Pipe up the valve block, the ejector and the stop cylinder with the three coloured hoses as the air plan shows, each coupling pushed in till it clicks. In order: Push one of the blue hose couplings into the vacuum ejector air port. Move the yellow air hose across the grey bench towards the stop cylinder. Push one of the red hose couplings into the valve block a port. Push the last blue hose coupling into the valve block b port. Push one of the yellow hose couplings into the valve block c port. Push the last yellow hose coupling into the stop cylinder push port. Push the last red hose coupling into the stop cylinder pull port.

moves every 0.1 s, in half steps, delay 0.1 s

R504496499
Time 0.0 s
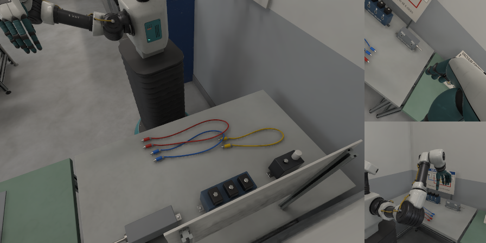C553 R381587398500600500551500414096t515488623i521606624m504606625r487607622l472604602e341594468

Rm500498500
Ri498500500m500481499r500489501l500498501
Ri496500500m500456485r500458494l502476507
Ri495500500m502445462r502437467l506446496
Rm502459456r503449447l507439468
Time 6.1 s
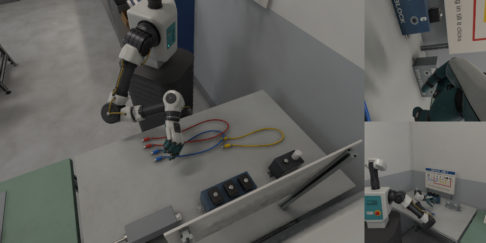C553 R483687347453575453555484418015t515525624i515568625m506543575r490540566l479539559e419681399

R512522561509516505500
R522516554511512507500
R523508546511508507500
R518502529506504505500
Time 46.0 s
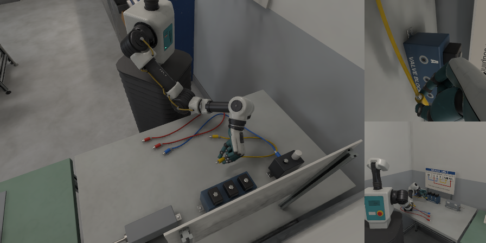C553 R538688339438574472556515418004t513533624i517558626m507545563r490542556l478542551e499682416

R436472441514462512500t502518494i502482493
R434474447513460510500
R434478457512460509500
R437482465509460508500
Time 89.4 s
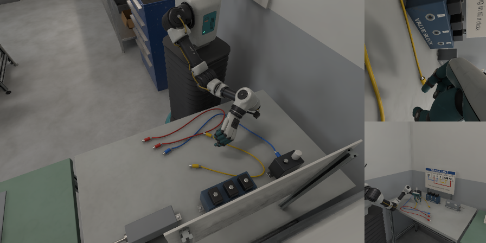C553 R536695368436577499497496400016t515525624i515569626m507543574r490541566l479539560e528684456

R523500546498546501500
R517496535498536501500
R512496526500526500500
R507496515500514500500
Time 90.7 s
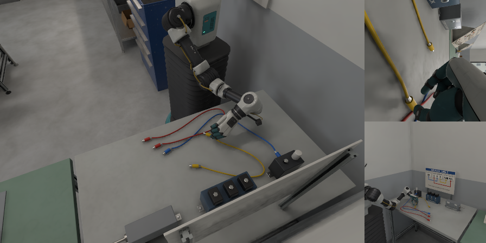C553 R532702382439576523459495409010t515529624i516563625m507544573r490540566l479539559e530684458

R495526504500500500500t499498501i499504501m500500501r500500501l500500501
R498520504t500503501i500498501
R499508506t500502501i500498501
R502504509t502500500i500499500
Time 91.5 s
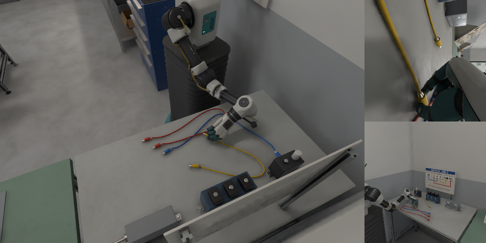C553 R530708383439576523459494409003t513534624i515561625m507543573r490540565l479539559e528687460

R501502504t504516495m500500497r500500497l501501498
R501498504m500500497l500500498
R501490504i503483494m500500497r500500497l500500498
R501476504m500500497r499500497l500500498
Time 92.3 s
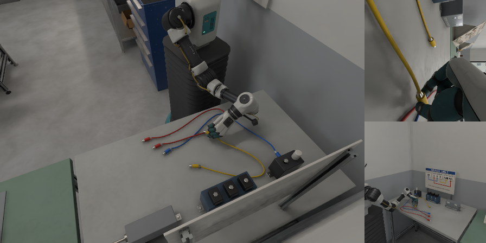C553 R530702383440576523459495409002t514535624i515560625m507544566r490540558l479540553e529686459

Rr500502499l500501499
hold
R501496502
hold
hold
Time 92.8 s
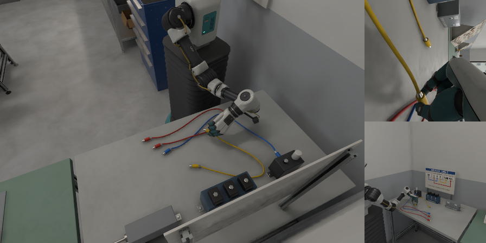C553 R530699383439576523459495409004t514534624i515560626m507545564r490543556l478542551e529685458

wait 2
R485498491500496500500
R469500476500490500500
R450504458500484500500
R438506447500478500500
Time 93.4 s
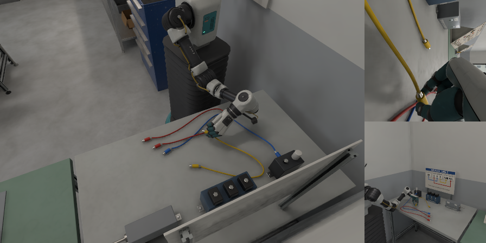C553 R528700380439576521462495408004t514534624i515560626m507545564r490543556l478542551e527686457

R429506441500476500500
R425504439500476500500t501510497i502491497
R423502440497476500500t501511496i502489496
R423500440497476500500t501513496i502487496m500500499
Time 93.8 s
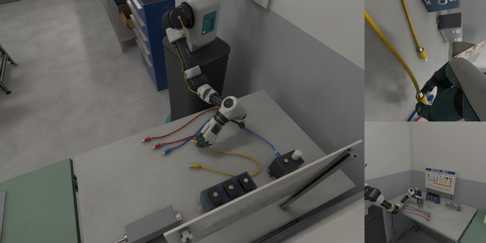C553 R514702368436576512477496403003t514534624i516560626m507545564r490543556l478542551e515689453

R422498442497476500500t502514495i502486495
R419496441500478500500t502516495i502484495
R419496444500480500500t503517495i503484494
R419496444500480500500r499501499
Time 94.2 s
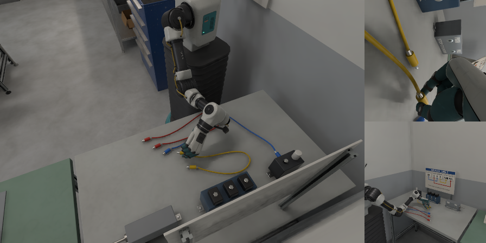C553 R498702355435576501493495400003t513535624i516560626m507545563r490543556l478542551e500689447

R417494445497480500500t503517494
R415494449497482500500
R412498452499484498500
R413502453500484500500
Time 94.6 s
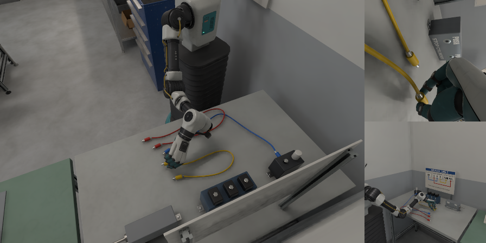C553 R480702343436576492506495400002t513535624i517560626m507545563r490543556l478542551e484687442

R412504455500486500500
R413506459498488501500
R419506464497490500500
R428506470499490498500t505516494i501484494
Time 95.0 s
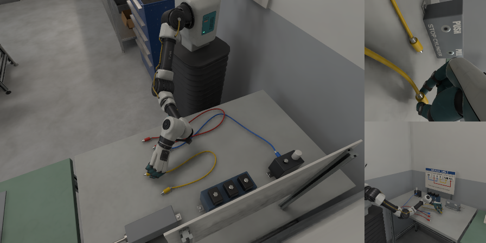C553 R462704332437576487516496401002t512535624i517560626m507545563r490543556l478542551e471681439

R444504477499492498500
R462502487498494501500
R482506493
R494508499t503511497i502490497
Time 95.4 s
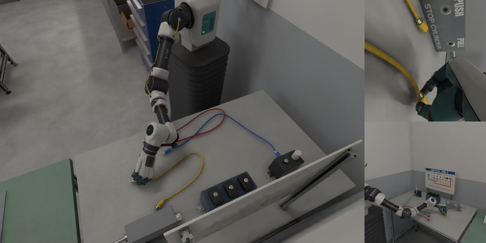C553 R450706327438576483521495402003t514535624i516560625m507545563r490543556l478542551e465677437

Rt501504499i501497499
R501500504t500499500i500501500
Rt499497500i499503500
Rt500495500i499504500
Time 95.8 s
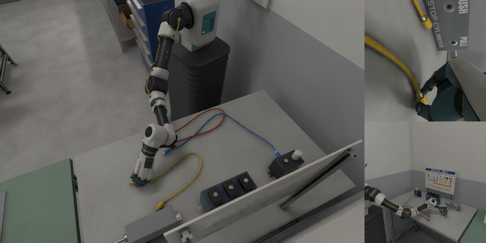C553 R450707326437576482521495402004t514534624i516561626m507545563r490543556l478542551e465677437

Rt500492500i499508500m500499505r500498503l501498502
Rt501494500i499506500m500499504r500499503l500499503
Rt501496500i500503500m499499508r500498506l501498506
Rr500499503
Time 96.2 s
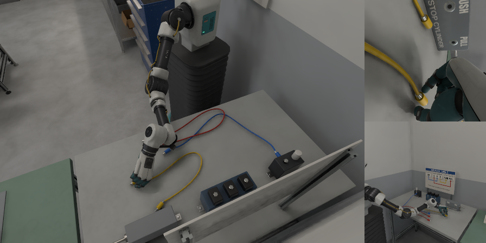C553 R450707326437576482522495402015t514526624i515568626m507544566r490542558l478540553e465677437

Rr500500502l500500503
Rt502499501m500500502r500500502l500500502
R501494502m500500502
R502490503m500500502r500500502
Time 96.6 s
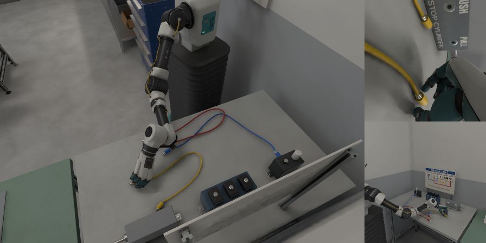C553 R450707326437576482522495402016t514526624i515569626m506543571r490541562l478540558e465677437

R513474507m500500502r500500502l501500501
R524456512m500501502r500500502
R535436513
R539428515r500499501
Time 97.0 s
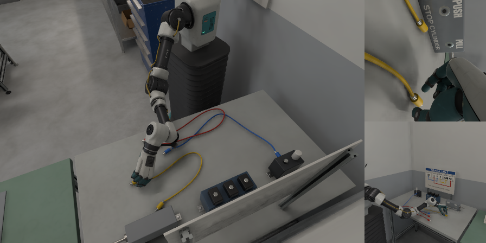C553 R452703327438576482522495403016t516525625i515569626m506543574r490541565l479539559e465677437

R529448511t500501500r500499501
hold
hold
hold
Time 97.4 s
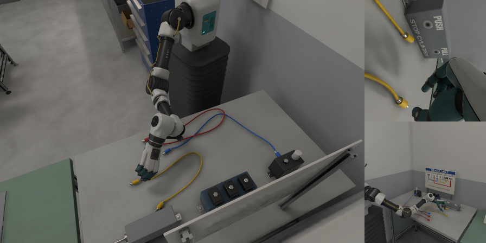C553 R458694328437576482522495402016t516525625i515569626m506544574r490540566l479539559e466676436

B503497495
B509487481
R500498500 B517475464
B522468453
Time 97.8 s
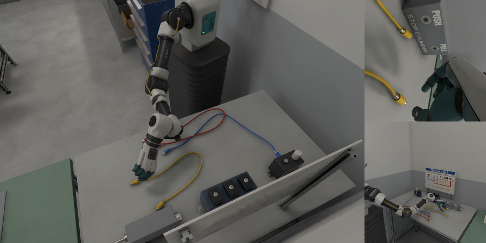C553 R452693328437576483519495402016t516526625i515569626m506544574r490540566l479539559e464676435

B522468453
B518475464
B509488482
hold
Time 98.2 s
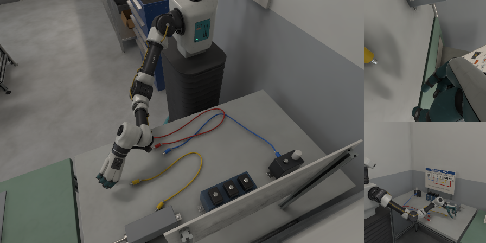C553 R420696322436576493506496400016t516526625i515569626m506544574r490540566l479539559e446676428

hold
hold
hold
hold
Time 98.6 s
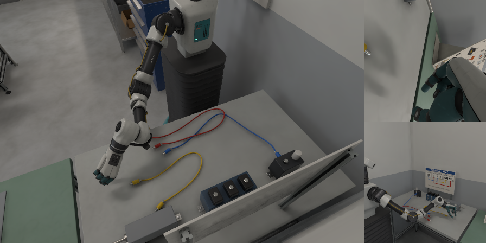C553 R420693325435576492506494400016t516526625i515569626m506544574r490540566l479539559e445676429

hold
hold
hold
hold
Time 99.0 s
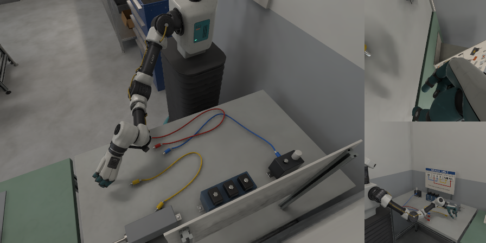C553 R419694323436576493506495400016t516526625i515569626m506544574r490540566l479539559e445676428

hold
R522498516500496500500
R547500532500492500500
R572500550500488500500
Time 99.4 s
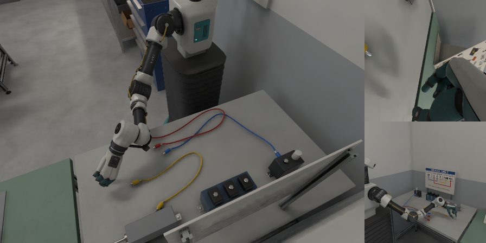C553 R419694324435576492506495400016t516526625i515569626m506544574r490540566l479539559e445677429

R585500561500486500500
R592500570500484500500
R593500575503482500500
R592500576503480500500
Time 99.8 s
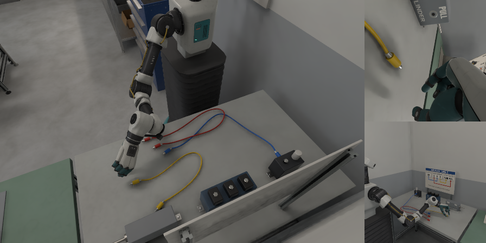C553 R437695335436576485516494402016t516526625i515569626m506544574r490540566l479539559e444685439

R591500579502480499500
R588500581502482499500
R586498585500480500500
R585496586500480500500
